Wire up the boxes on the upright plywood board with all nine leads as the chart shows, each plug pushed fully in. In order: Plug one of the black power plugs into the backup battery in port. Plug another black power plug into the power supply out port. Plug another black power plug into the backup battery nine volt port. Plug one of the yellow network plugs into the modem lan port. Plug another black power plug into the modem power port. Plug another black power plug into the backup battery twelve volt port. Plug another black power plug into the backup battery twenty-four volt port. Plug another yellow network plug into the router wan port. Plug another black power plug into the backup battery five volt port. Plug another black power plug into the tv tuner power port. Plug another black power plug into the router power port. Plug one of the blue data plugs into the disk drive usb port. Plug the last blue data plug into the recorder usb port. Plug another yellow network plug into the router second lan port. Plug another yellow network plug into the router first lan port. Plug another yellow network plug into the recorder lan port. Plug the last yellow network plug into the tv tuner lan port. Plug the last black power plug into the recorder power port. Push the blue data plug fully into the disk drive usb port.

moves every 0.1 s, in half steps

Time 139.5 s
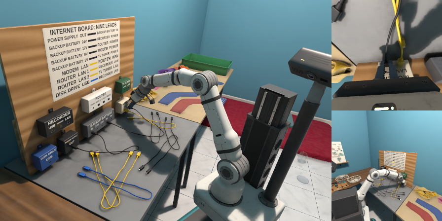C528 R460665553452585521461500408011e552587479

R497498501500500500510
hold
hold
hold
R501500498
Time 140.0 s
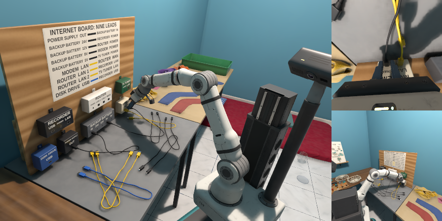C528 R460665553452585521461500408021e552587480

hold
hold
R505490498
R514480494500502500500
R534468487500504500500
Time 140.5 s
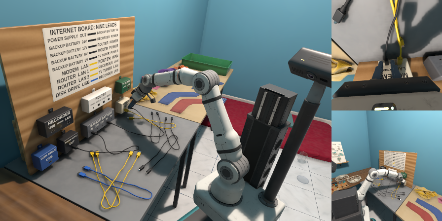C528 R462662552452585521460500408021e554586478

R552464480500508500500
R572470475500522500500
R587484474500538500500
R591498478502552501500
R589508482502562501500
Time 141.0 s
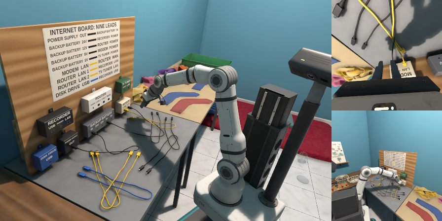C528 R484658546460584536433500426021e567576466

R585514485500568500500
R585514485500568500500
R585516486501568498500
R585516486501568498500
R580514486501566498500
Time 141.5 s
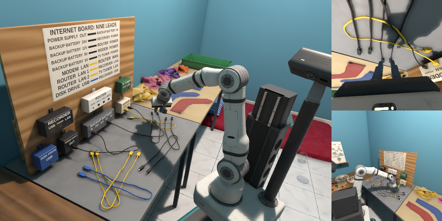C528 R506662542488584553402499479021e575572456

R575512488501562498500
R558508490501548498500
R537506495501530498500
R519504499501514498500
hold
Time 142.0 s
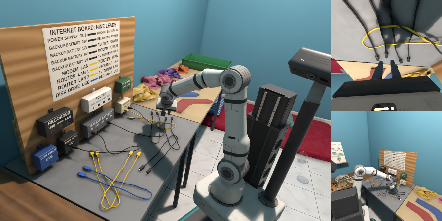C528 R518664541505584555400500510021e576571454

R501500498500502500500
hold
R500500500
hold
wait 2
R501514507
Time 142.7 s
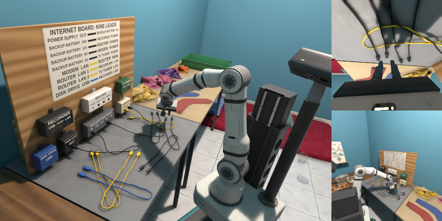C528 R518664541506584555401500510021e576571455

R501530514498500499500
R502546522
R503550524
R503542520
R502526513
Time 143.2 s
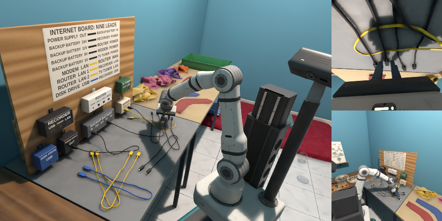C528 R518675546506584554401501510021e571574461

R499510506
R499502502
hold
hold
R500500500500500500479
hold
